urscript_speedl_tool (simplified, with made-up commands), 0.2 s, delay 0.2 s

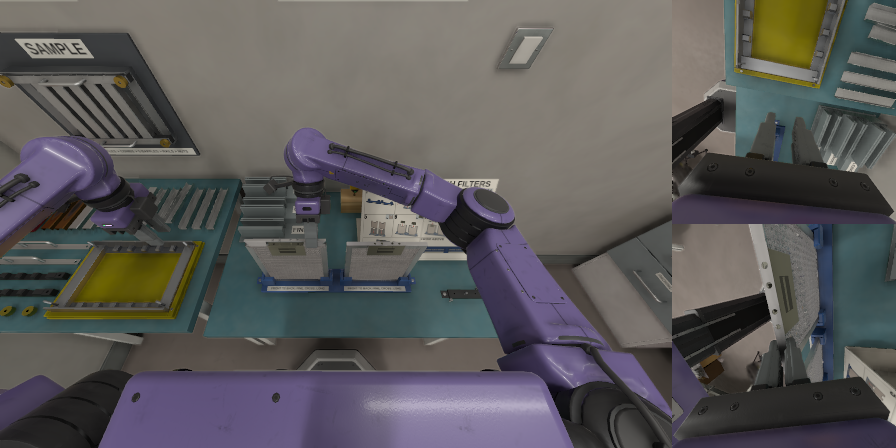R -59 471 282, 0 90 -44, 0 44 90, 10. L -414 441 280, 0 100 0, 0 0 100, 26. Base. Head 0 55. Camera 1452, 0 82 57, 100 0 0

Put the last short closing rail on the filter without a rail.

right: speedl(in_tool([0.002, -0.007, 0.006, -0.58, 0.00, 0.00]), a=5)
right: rq_move(255)
left: speedl(in_tool([0.000, 0.000, 0.000, 0.00, 0.00, 0.00]), a=5)
left: rq_move(185)
set_base([0.000, 0.000, 0.00])
set_head([0.00, 0.00])
